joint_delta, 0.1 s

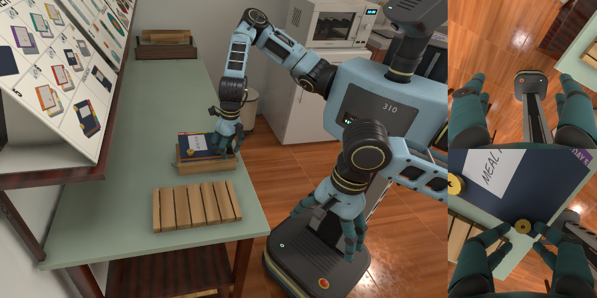R joints -33 123 28 118 -70 69 37, 415 -290 891, 0 0 -100, -100 -7 0, 36, tips 18 -26 131, 19 26 132, -19 26 131, -19 -25 131. L joints 99 30 -82 87 -83 103 -32, 500 114 982, 0 0 -100, 0 -100 0, 112, tips 19 66 131, 19 -66 131, -19 -66 131, -19 66 131. Torso joints 602. Base. Camera 900 213 1449, -53 -57 -62, -76 65 6

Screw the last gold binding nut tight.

R501452515524467532157500t500500500m500499500r500500500 L500500500500499500500500 B500500500
